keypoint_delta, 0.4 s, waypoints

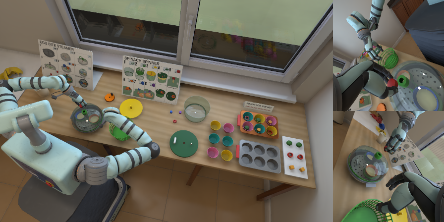R -328 1196 652, 0 100 0, -55 0 83, 46, tips 13 10 104, 17 69 105, 4 69 105. L -504 1176 731, 0 100 1, -93 0 36, 18, tips 13 -23 104, 18 -54 105, 3 -53 105. Base. Camera 1354, 3 86 51, 100 -3 0

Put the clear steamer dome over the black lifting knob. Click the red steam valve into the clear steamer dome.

R500500500503500497498500504t500500500i500500500m500501500 L507515482515500494486499501t502482495i499512496m501506498 B500500500
